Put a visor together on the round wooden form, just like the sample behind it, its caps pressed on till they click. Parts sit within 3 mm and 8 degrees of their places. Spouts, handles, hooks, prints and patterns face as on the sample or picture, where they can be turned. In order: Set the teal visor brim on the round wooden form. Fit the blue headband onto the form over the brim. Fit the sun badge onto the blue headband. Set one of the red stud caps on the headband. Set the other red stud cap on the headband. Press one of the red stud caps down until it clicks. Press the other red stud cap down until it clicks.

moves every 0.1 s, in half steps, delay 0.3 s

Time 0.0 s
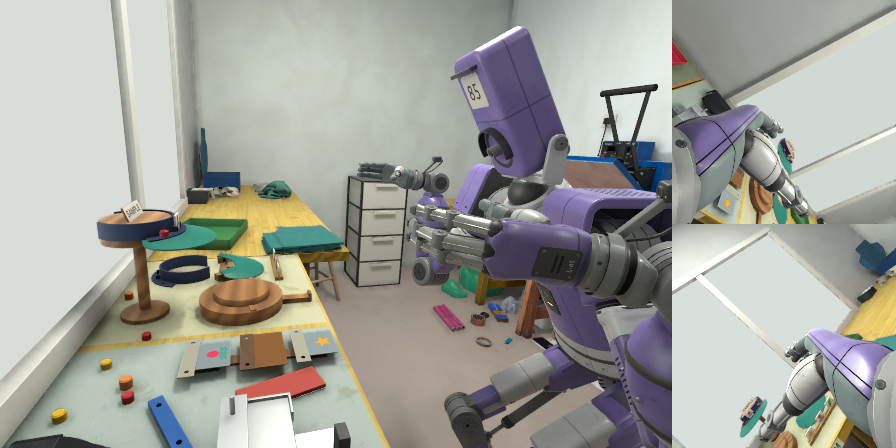C514 R532523513434500425427479565096t515488623i521606624m504606625r487607622e581603515 L536521353451485586587496549096t515512623i521394624m504394625r487393622e609598328

hold
R500496500e515498508 L500496500e507494496
R503482501e543488518 L502482499e519478492
R503468501e560472523 L503468501e527460490
R503456501e558458524 L503456501e526448489
R500448500e549448528 L500448500e520440483
R500446500e541446526 L500446500500500500500e516440483
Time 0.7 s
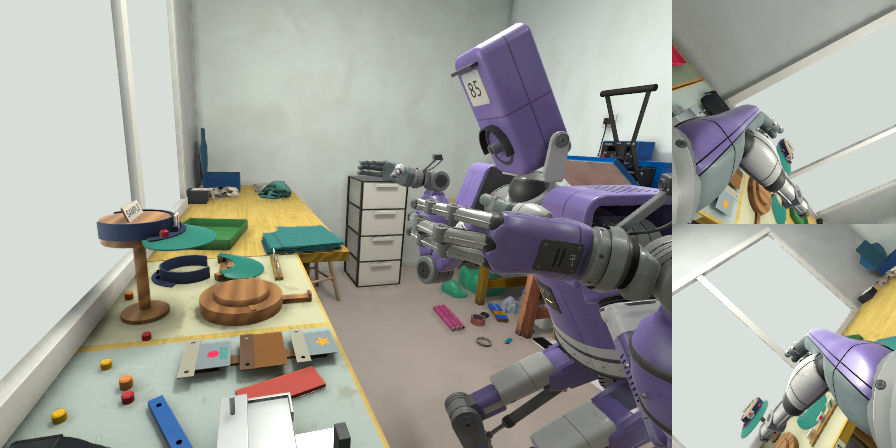C514 R532518513434500425427479565096t515488623i521606624m504606625r487607622e588599519 L537515354451485586587496549096t515512623i521394624m504394625r487393622e612593326

R500452500e533450519 L500452500e512448489
R500456500e527454513 L499456498e510452493
R500456500e524456510 L499456498e510452493
R500456500e524454510 L500456500e510452493
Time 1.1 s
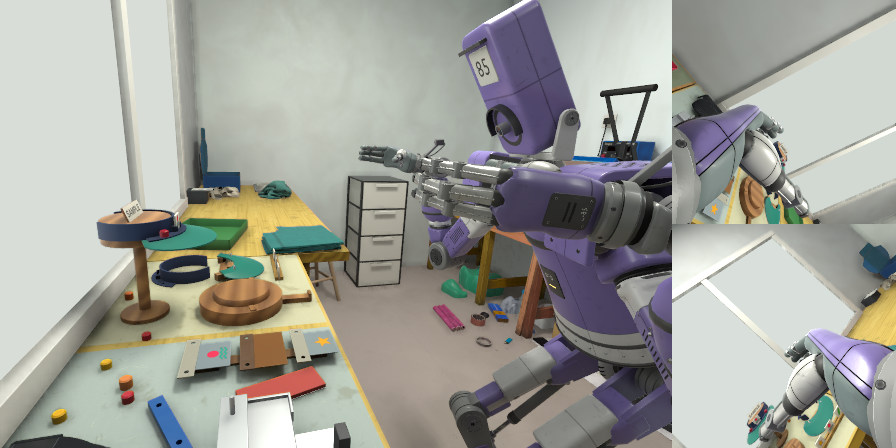C514 R532507513434500425427479565096t515488623i521606624m504606625r487607622e597587525 L537504353452485586587496548096t515512623i521394624m504394625r487393622e615580323

R497458499e526454511 L498460501e509454495
R497462499e530456509 L498462501e510456497
R498474501e531464499 L498472501e514464504
R498488501e528478501 Le513478502
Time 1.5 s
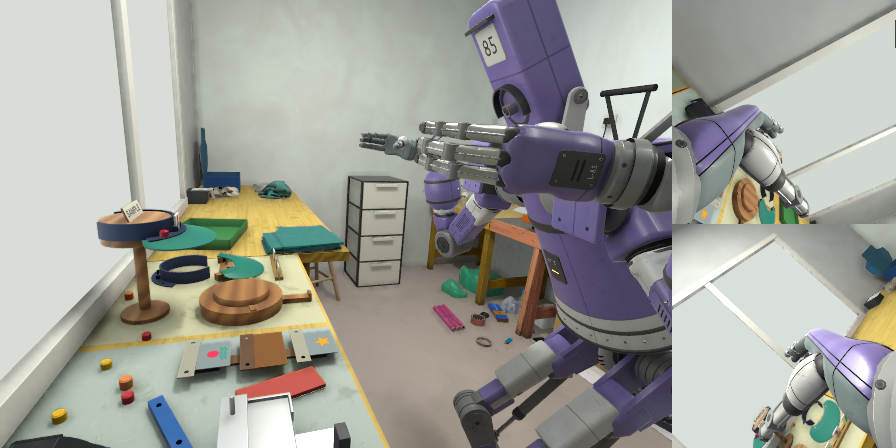C514 R532498513434500425427479565096t515488623i521606624m504606625r487607622e603577527 L536496353452485586587496548096t515512623i521394624m504394625r487393622e617569322

Re517492502
hold
L500498500
hold
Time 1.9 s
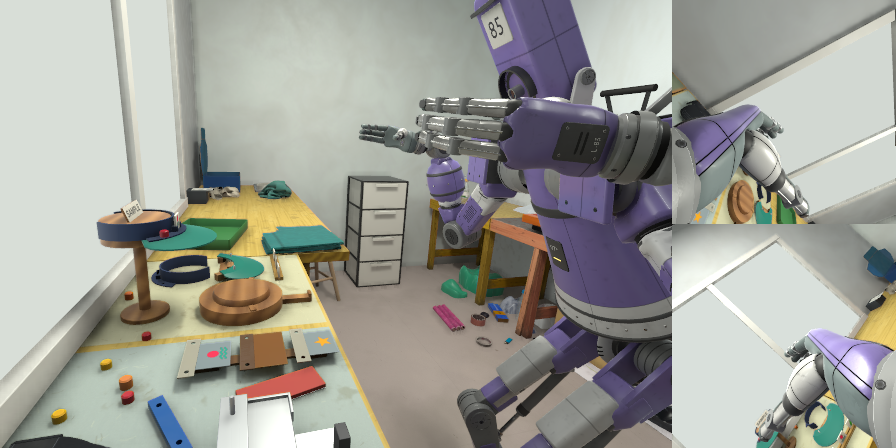C514 R532495513434500425427480565096t515488623i521606624m504606625r487607622e608571528 L536492353451485586587496549096t515512623i521394624m504394625r487393622e620565322

hold
B500499501
B501495502
B503490504
B505485506
B506481508
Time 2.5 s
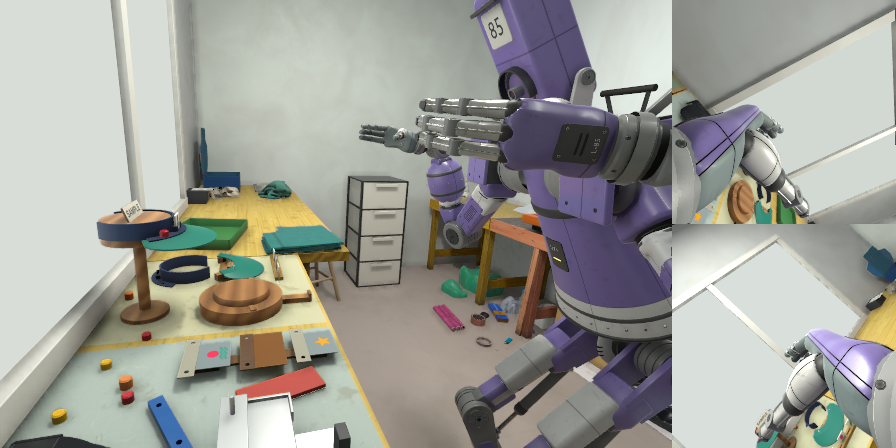C514 R532495513434500425427479565096t515488623i521606624m504606625r487607622e608571529 L536492353451484586587496549096t515512623i521394624m504394625r487393622e620564323

B507478509
B508474511
B509471512
B510468513
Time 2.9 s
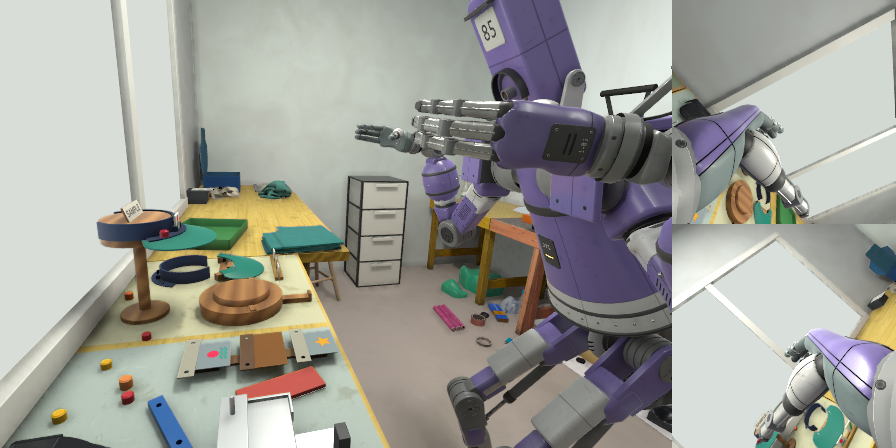C514 R527495517435500424425479563096t515488623i521606624m504606625r487607622e603571536 L535492358450485585586496550096t515512623i521394624m504394625r487393622e619564330

B511466514
B511464515
B512463516
B512463516
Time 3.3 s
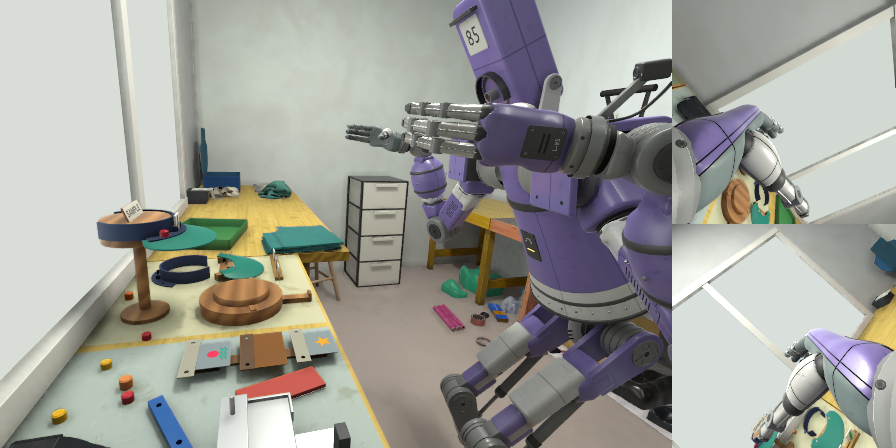C514 R519495528438500421423479560096t515488623i521606624m504606625r487607622e594571548 L533492369446485583584496554096t515512623i521394624m504394625r487393622e618564343

B512463515
B512463515
B511465515
B510466514
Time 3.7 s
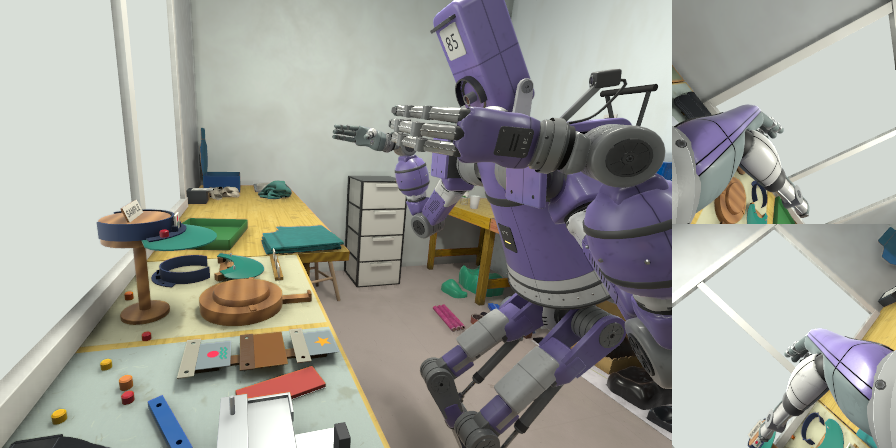C514 R509495537442500419420479557096t515488623i521606624m504606625r487607622e582571562 L531492379443485580582496558096t515512623i521394624m504394625r487393622e617564359

B510468513
B509472512
B508475511
B507478509
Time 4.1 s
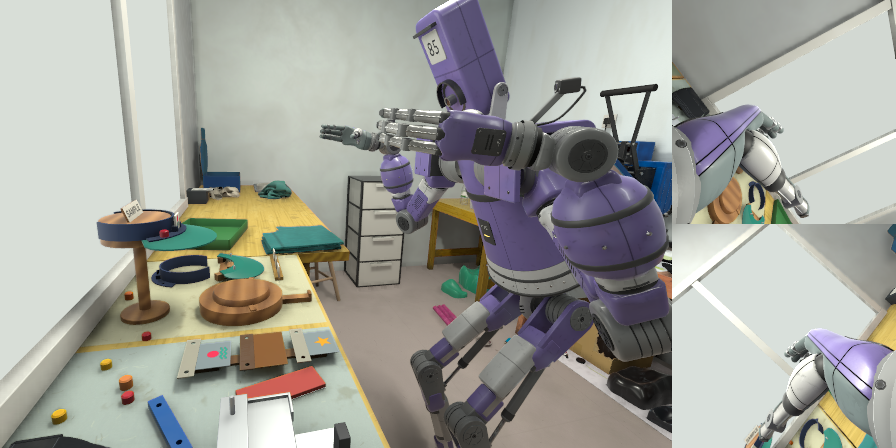C514 R499495547446500416418479553096t515488623i521606624m504606625r487607622e571571575 L528492390439485578579496561096t515512623i521394624m504394625r487393622e614564373

B505482507
B504486506
B503491504
hold
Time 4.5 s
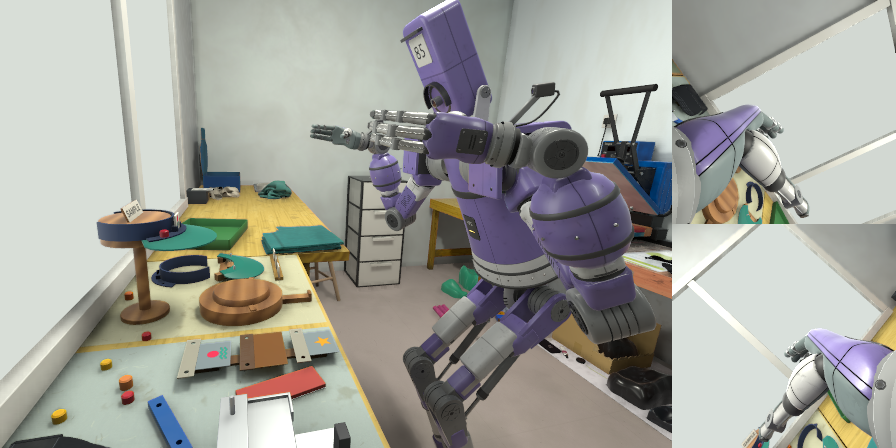C514 R492495553448500414416480551096t515488623i521606624m504606625r487607622e564571583 L525492397437485576577496564096t515512623i521394624m504394625r487393622e613564382

hold
hold
hold
hold
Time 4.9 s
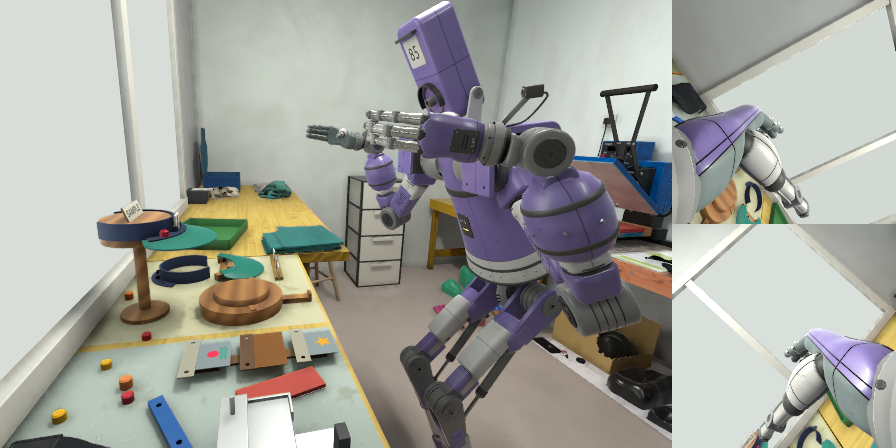C514 R490495555449500414416480550096t515488623i521606624m504606625r487607622e562571584 L524492400436485575577496564096t515512623i521394624m504394625r487393622e612564384

hold
R500498496497498499500
R501492488491492500500
R500482479481484503500e496498500
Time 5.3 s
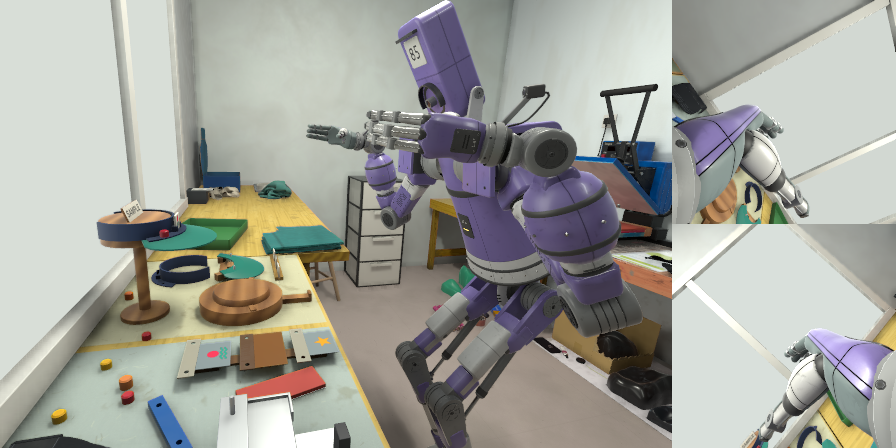C514 R490495555449500414416479550096t515488623i521606624m504606625r487607622e562571584 L524492399436485575577496564096t515512623i521394624m504394625r487393622e612564384

R501474472471474502500e494498501
R503466467462466500500e488496499
R503458467452460498500e484496499
R502452470443452494500e482496500
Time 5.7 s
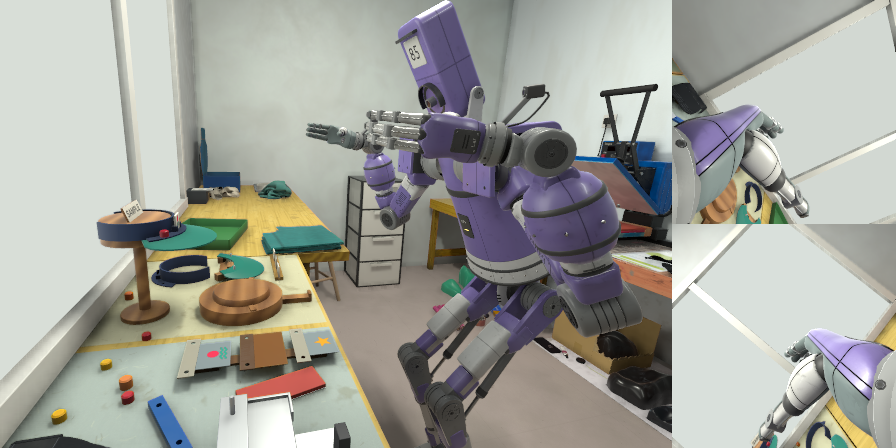C514 R490492551457491410412484544096t515488623i521606624m504606625r487607622e561571584 L524492399436485575577496564096t515512623i521394624m504394625r487393622e612564384

R501446477433444488500e478496498
R496444488423440482500e478496496
R484448504413436473500e478496496
R464456521406432464500e476494497
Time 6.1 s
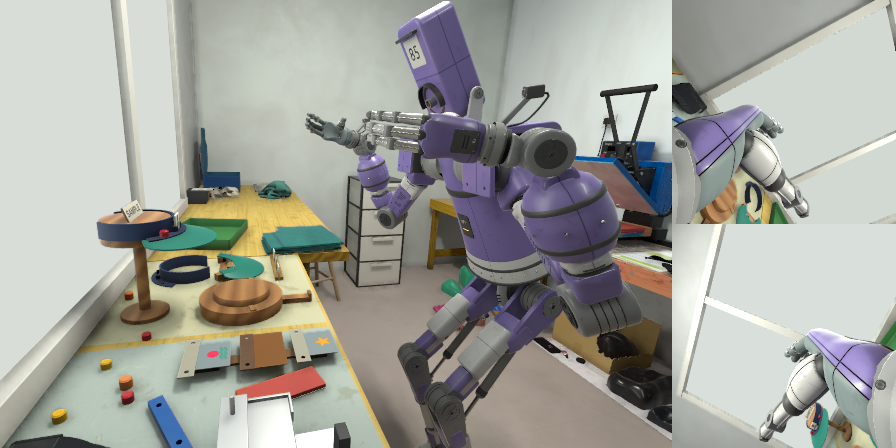C514 R492481544486456411401498516096t515488623i521606624m504606625r487607622e557570584 L525492399436485575577496564096t515512623i521394624m504394625r487393622e612564384

R439470535400428456500e474492498
R412494542397430446500e476490497
R381526545393430435500e477488499
R360566538391434427500
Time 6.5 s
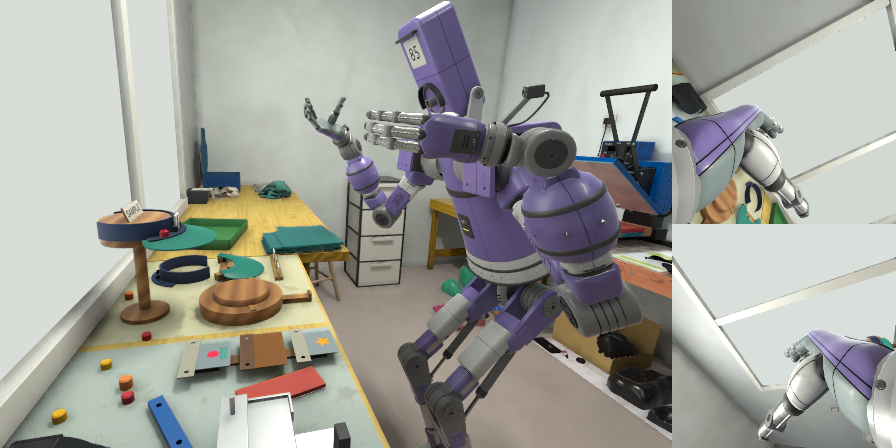C514 R487468548505410457408513462096t515488623i521606624m504606625r487607622e551569583 L525492399436485575577496564096t515512623i521394624m504394625r487393622e612564384

R345608523391440418500
R341650503390448409500
R353686479395458404500e469486496
R377704456403468402500e463488490
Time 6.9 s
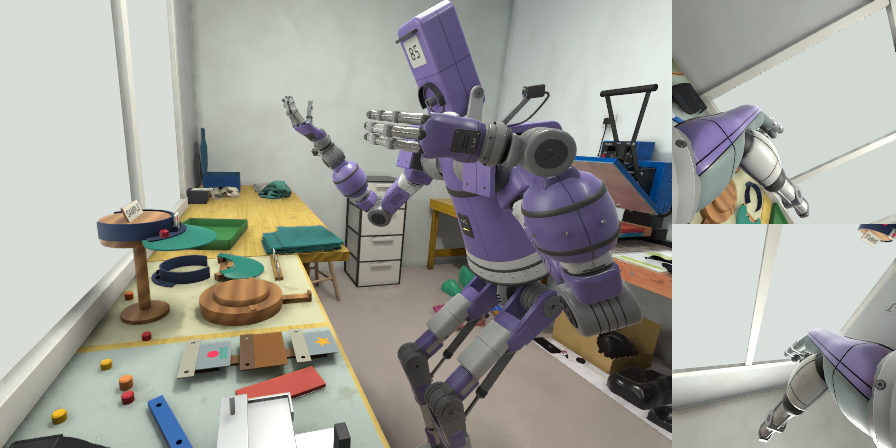C514 R458477560460413529446497416096t515488623i521606624m504606625r487607622e545566582 L525492399436485575577496564096t515512623i521394624m504394625r487393622e612564384

R401710433409474401500e457480487
R432688418423482407500e450474486
R455660406436484414500e442470481
R472628397446486420500e437464475
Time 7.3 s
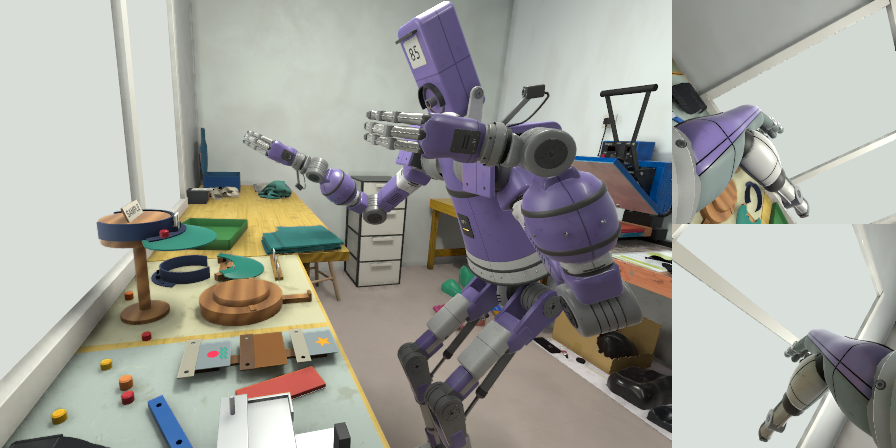C514 R426521554413496549456462418096t515488623i521606624m504606625r487607622e537564580 L524492399436485575577496564096t515512623i521394624m504394625r487393622e612564384

R486590397455488429500e437458470
R497560404463488438500e441456470
R504540414470488443500e444454471
R512524424475490448500e449452473
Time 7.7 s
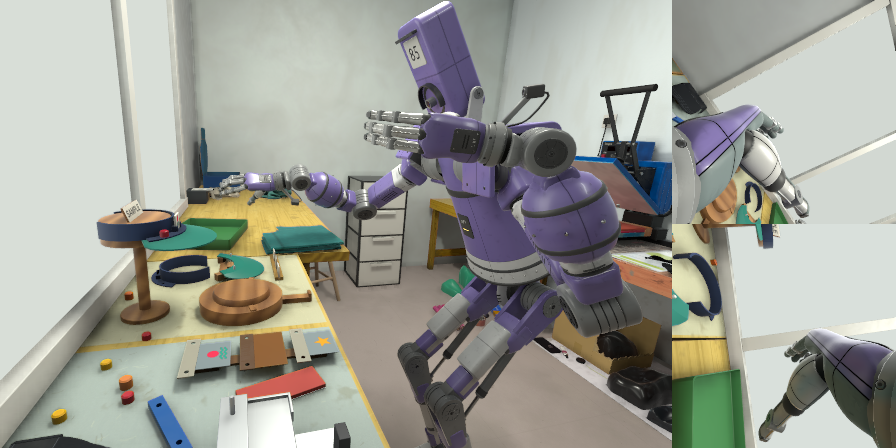C514 R418556533429566525438460432096t515488623i521606624m504606625r487607622e524557574 L524492399436485575577496564096t515512623i521394624m504394625r487393622e612564384

R516512433480494454500e456454473
R518504445485496458500e463456477
R518498457487496464500e469458480
R516494467490498469500e475462484
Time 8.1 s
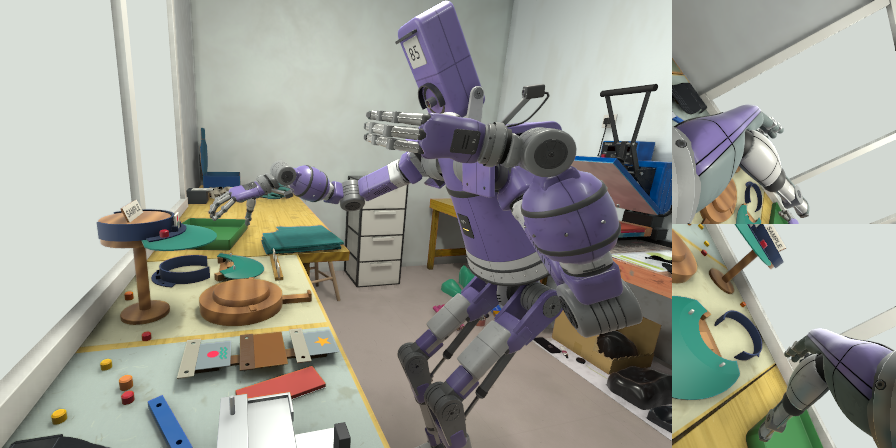C514 R421566514462592505429474435096t515488623i521606624m504606625r487607622e513547567 L524492399436485575577496564096t515512623i521394624m504394625r487393622e612564384

R514492475491498475500e482468487
R513492482494498480500e485476490
R510492488497500486500e493482495
R505496493498500492500
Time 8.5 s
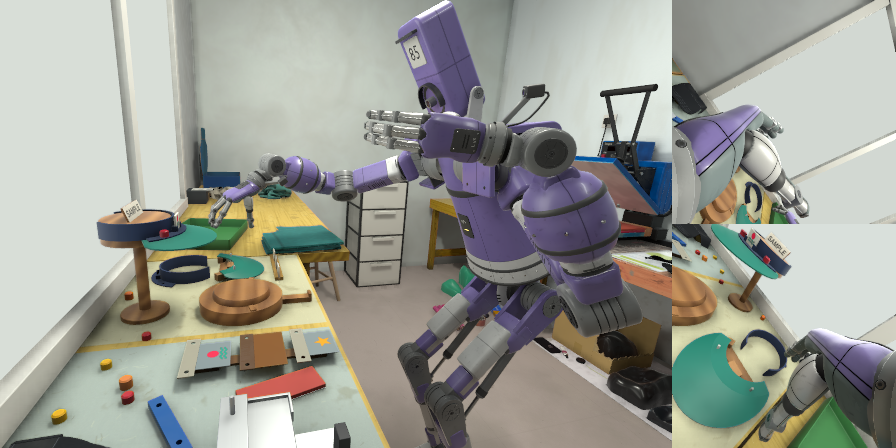C514 R426566504489599495425489435096t515488623i521606624m504606625r487607622e507539564 L525492399436485575577496564096t515512623i521394624m504394625r487393622e612564384

hold
hold
hold
Lm500503500
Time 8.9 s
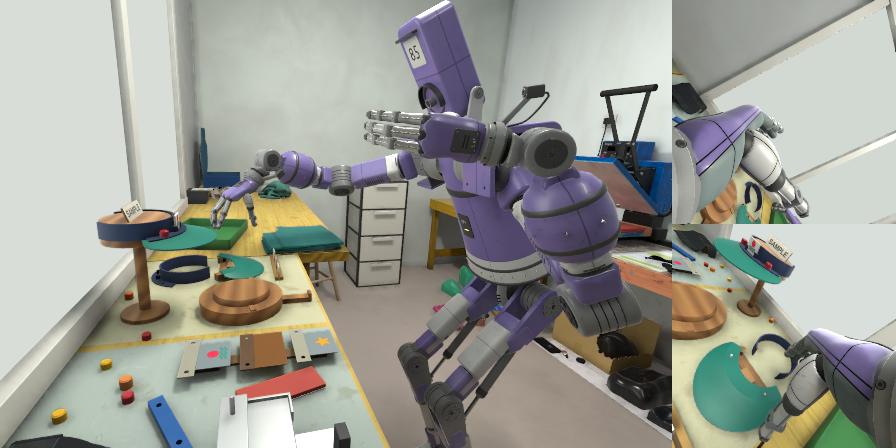C514 R428565502496600494425493435096t515488623i521606624m504606625r487607622e506536562 L525492399436485575577496564096t515512623i521394624m504394625r487393622e612564384

Li498500500m500520498r500513502
Li496500500m500547483r501546492
Li495500500m502556459r502561468
Lm502539454r502549450
Li498500500m502515467r502522458
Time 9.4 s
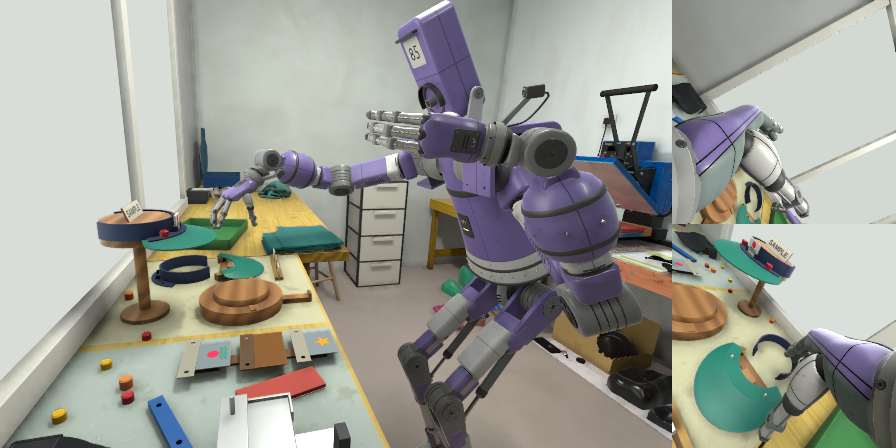C514 R427565502496600494425493435096t515488623i521606624m504606625r487607622e506536562 L525492399436485575577496564091t515512623i519394624m504418622r488412623e612564384

hold
Lr500501493
Lr500500495
Rm500497500 Lr500499496
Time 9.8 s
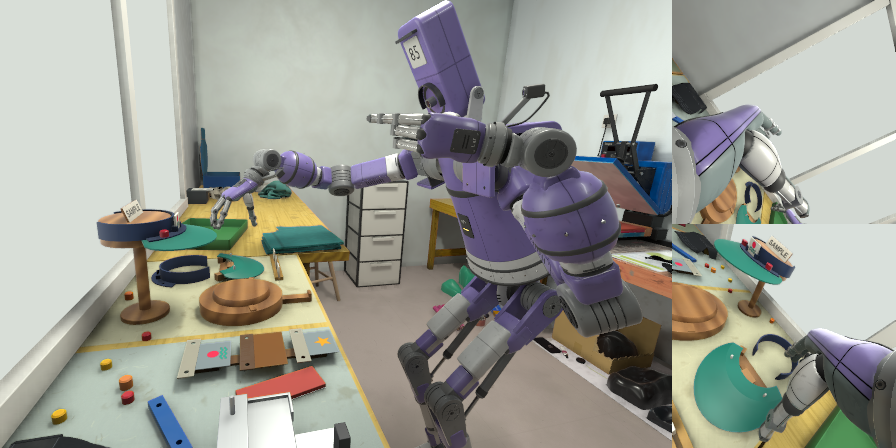C514 R427565502496600494425493435096t515488623i521606624m504606625r487607622e506536562 L525492399436485575577496564071t515512623i516395624m506456575r490461572e612564384

Ri498500500m500480498r500487501 Lr500499497
Ri496500500m500453483r500460494
Ri495500500m502444459r502439468
Rm502461454r503449451
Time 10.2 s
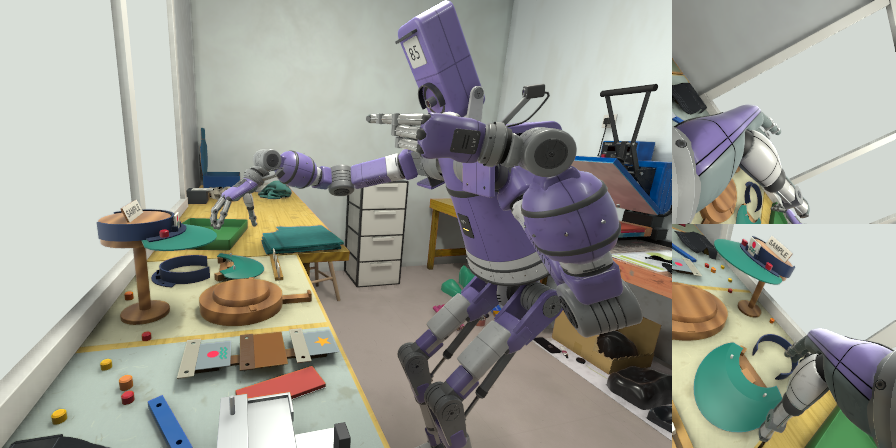C514 R427565502496600494425493435096t515488623i521606624m504600625r488604622e506536562 L525492399436485575577496564072t515512623i515395624m506456575r490460567e612564384

Ri498500500m502485467r503476453
hold
hold
R497502499t500501500i500499500 L483510493492502498500t500499500i500501500
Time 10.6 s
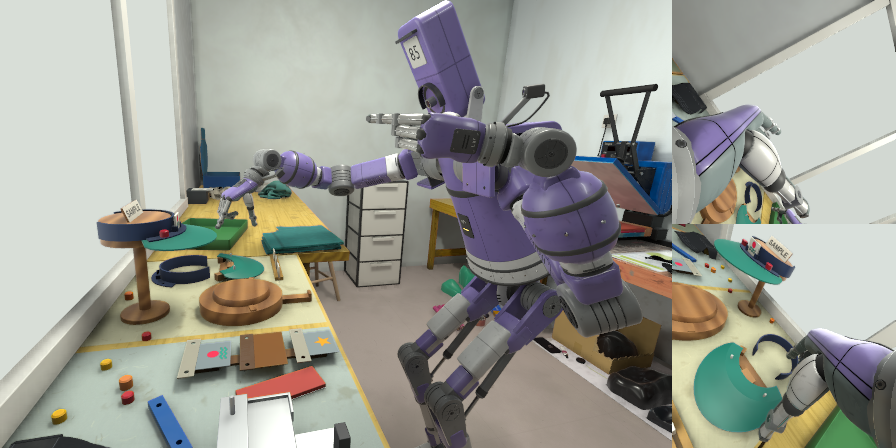C514 R427565502496600494425493435072t515488623i516605624m506544576r490540571e506536562 L525492399436485575577496564072t515512623i515395624m506456575r490460566e612564384

R497506499t500506501i500493501r500500499 L464524487484504495500t500494502i500506502
R497508499t500511501i500489501 L445542495476508493500t500488501i500511501
R497510499t500514501i500486498 L433554511468510490500t500486500i500515498
R495512498t500513495i500486491 L431560528462510488500t500489498i500512496
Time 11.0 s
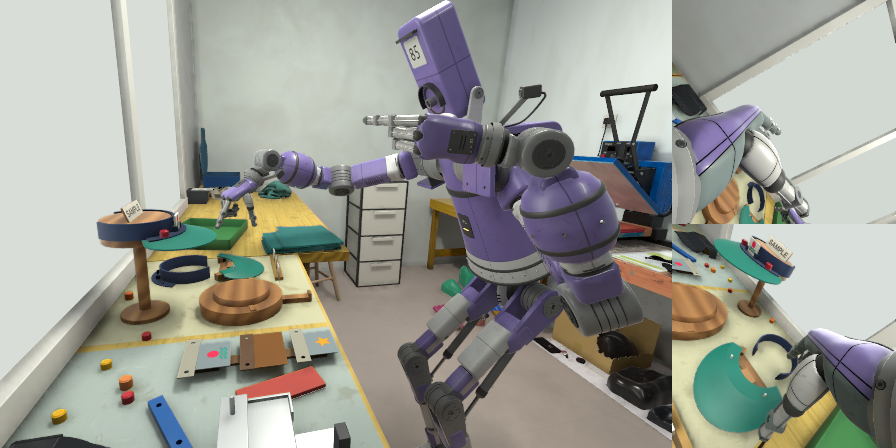C514 R427565502496600494425493435068t515490623i516602624m506544575r490540567e506536562 L521495398437490577578498563069t515511623i516396624m506456575r490460566e611563383

R495512498t500512489i500486484 L432564538461510487500t500491493i500510489
R495514498t500512483i500489485 L437562547461510487500t500489486i500511484
R495516498t501510487i501490492 L438560553461510487500t501490485i501511487
R495516498t501512492i501490498 L437558556459510488500t501490488i501510493
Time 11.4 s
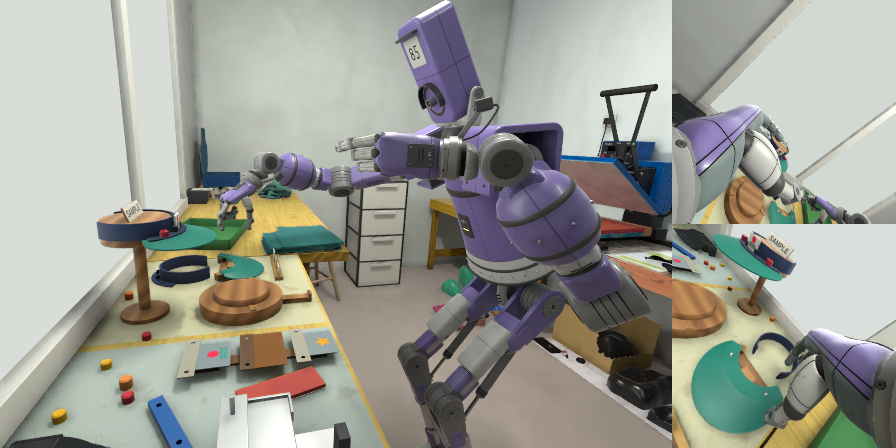C514 R426567502496600494425493435041t516508620i516582616m506544575r490540566e506537561 L506509403444516581583508556044t515495622i516414620m506456574r490460566e608556376

R496518500t501511497i501489500 L436560554459512488500t501488495i501510499e445434464
R496520500t501511499i501489500 L437558552459510488500i501512500e420474486
R493522499t501508500i501495500 L433558554459510488500t501490499i501507500e396508508
R492522498i501496500 L432556559459510488500t501493500i501505500
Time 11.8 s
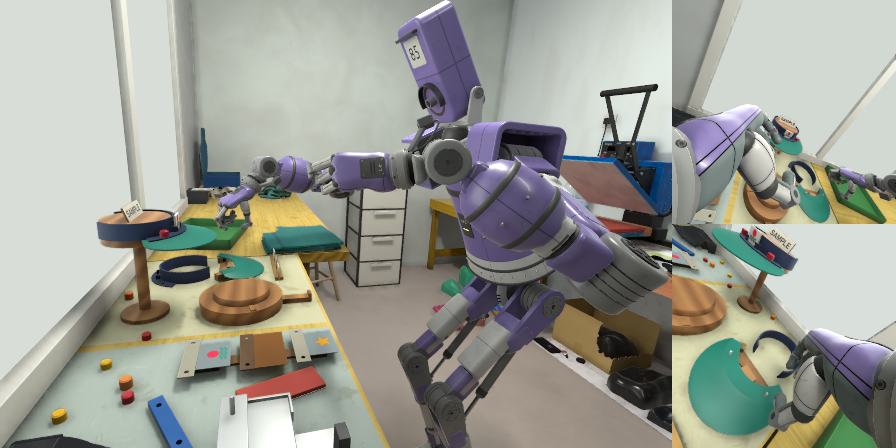C514 R425571502496600494425493435020t517522607i517569608m506544574r490540566e506539560 L493523415454545577588514544023t517481607i517429608m506456574r490460566e599542368

R495524498500502500500t500505500 L434556562459512488500i500503500
R497520499t500499498i501493497m500500499r500500499 L434552564459512488500t500499500i500501499
R497518499t500498500i500499500m500499500r499500500 L434554564459512488500t500500498i501507497m500500499r500500498
R496518500t500501500m500499500 L434554567458512489500t500501500i500501500m499500500r500500499
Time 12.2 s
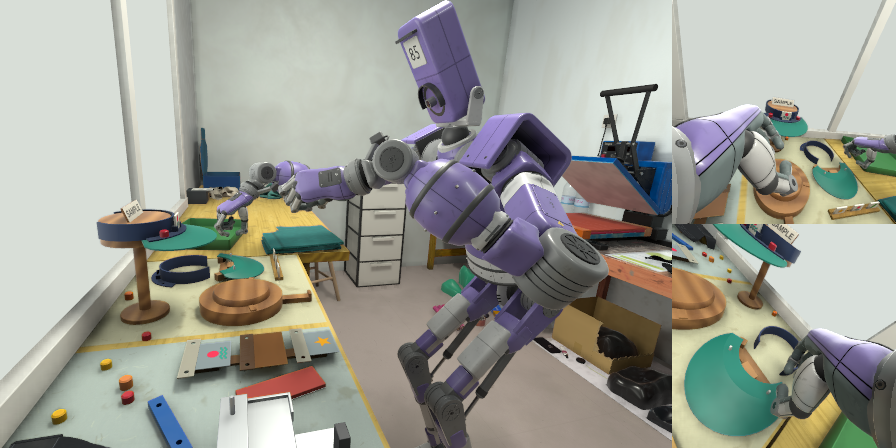C514 R424576501496600494424493435008t518530607i518563608m506544574r490540566e506540558 L479537427466570562593517532009t518470607i518437608m506456574r490460566e576545372

R496518500t500506498i500496498m500500499r500500499 L435554566458510489500t500499500m500500501
R497516499t500501500i500501500m500501500r501500500 L436556568459510488500t501493498i501504499m500500499r500500499
R499516498t500500501 L439556569459510488500t500498500i500499500m501500500r500500501
R499514498t500499501r500500501 L439558569459512488500
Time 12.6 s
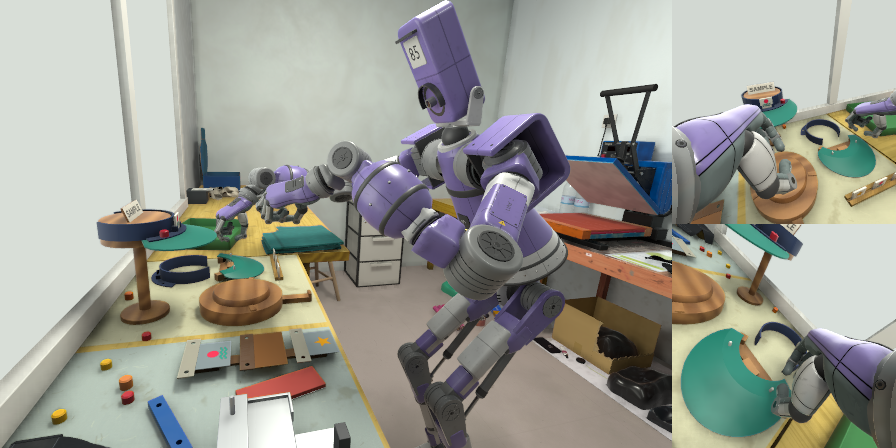C514 R423580501496600494424493435005t518532606i518560607m506543574r490540566e506542557 L465549440478589540597516518007t518470606i518439607m506457574r490460565e553546384

R498512501 L439558569462512488500i499497501m500500501
R498510501 L439560569468508492500
R500510500 L441560568478506496500
R500510500 L442562562490502498500
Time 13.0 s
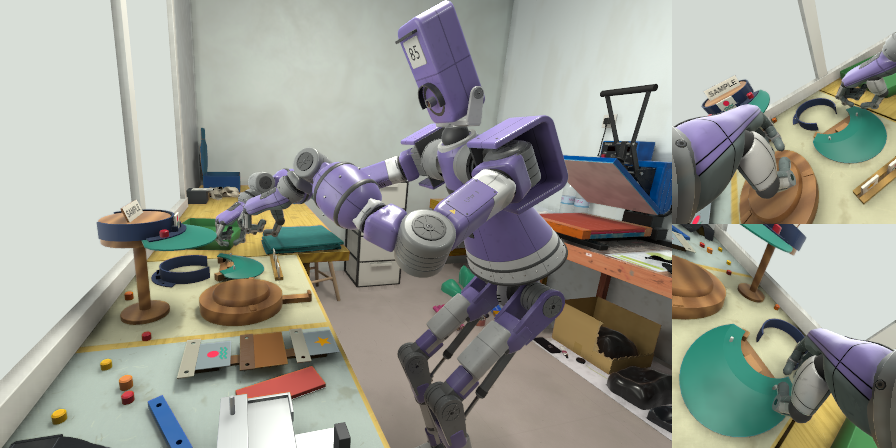C514 R423583501496600494424493435006t518532606i518561608m506544574r490540566e506543556 L453562453490599513599510505005t518468606i518439607m507457574r490460566e535543401

R500510500 L445564559
R500508500 L451562553501500502500e480500569
R500508500 L459556542
R500506500 L470546529
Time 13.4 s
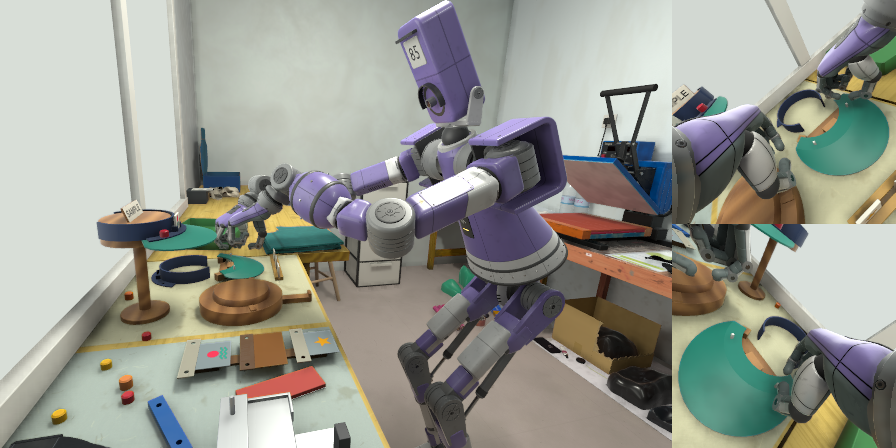C514 R423585501496600494424493435005t518532606i518561608m506544574r490540566e507544556 L440576467493600502600507501006t518468606i518438607m506457574r490460566e527543420

R500506500 L481540519
L490522510
L497508504
hold
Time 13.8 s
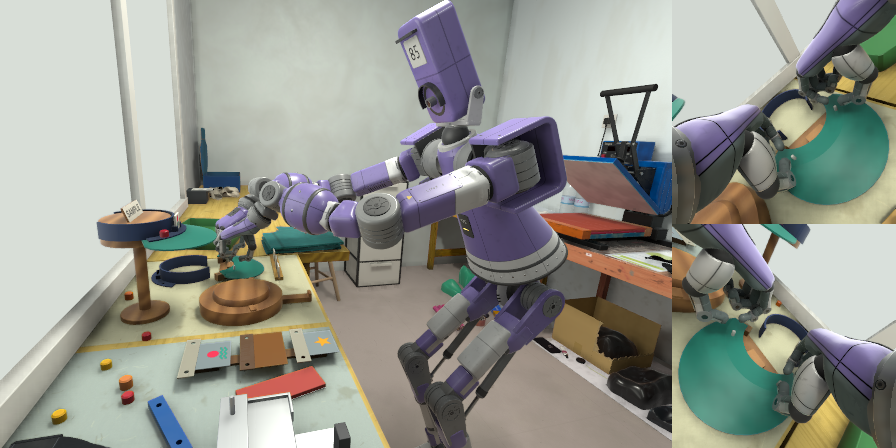C514 R423587501496600494424493435005t518532606i518561608m506544574r490540566e507544556 L433586474493600502600507501006t518468606i518438607m506457574r490460566e524542431

hold
R499512498498500501500 L497510499
R496522497 L495518498
R496524497499500503500 L497520499499500503500
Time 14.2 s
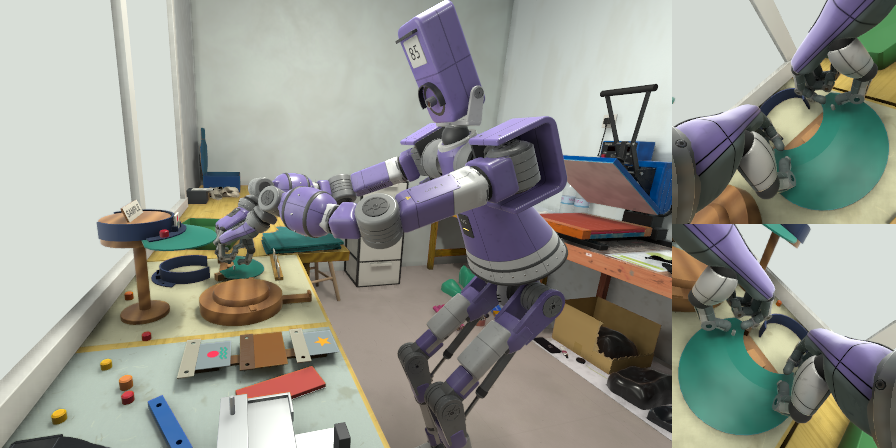C514 R423587501496600494424493435005t518532606i518561608m506544574r490540566e507544556 L433587474492600503600508501006t518468606i518438607m506457574r490460566e524543432

R499516498 L499514498
L500510500
R500502500 L500504500
hold
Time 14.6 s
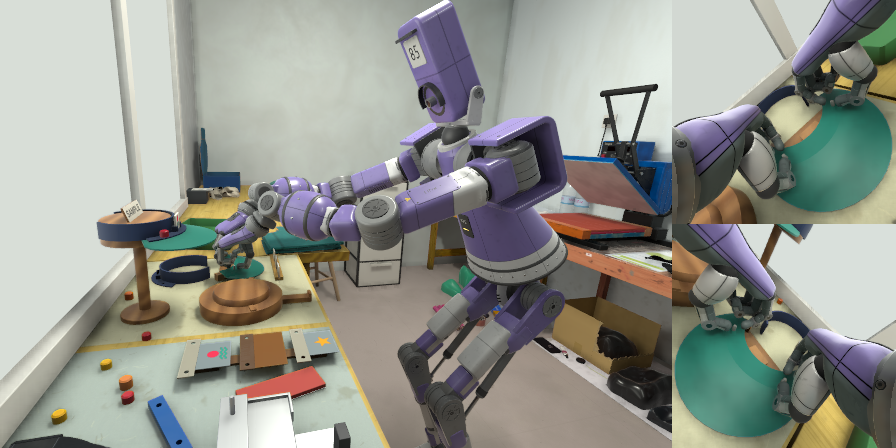C514 R422591501494600493424491435005t518532606i518561608m506544574r490540566e507546555 L432591474491600502600509501006t518468606i518438607m506457574r490460566e525544433

Rt500500501
hold
Lt500500501
Rt500504500i500495500 Lt500495500i501505500
hold
Rt500504500i500495500 Lt500496500
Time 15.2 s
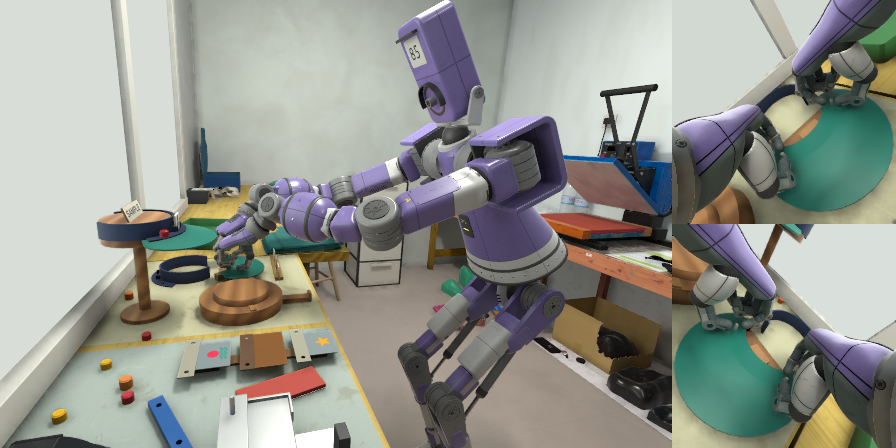C514 R422591501494600493424491435005t518533606i518561608m506544574r490540566e507546555 L432591474491600502600509501005t518468606i518439607m506457574r490460566e525544433

Li499500500
hold
Rt500501500 Lt500499500
Rt500498499i500498499r500500499 Lt500502500i500502499m500500499
